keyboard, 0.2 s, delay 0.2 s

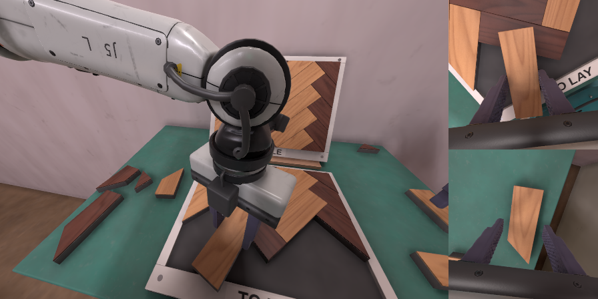R 557 315 207, 0 100 0, 100 0 -9, 69. L 16 290 134, -1 100 0, 82 1 -57, 53. Base. Camera 374, 0 60 80, 100 0 0

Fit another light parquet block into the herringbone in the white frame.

L> d50 f5 s7 e7 x10
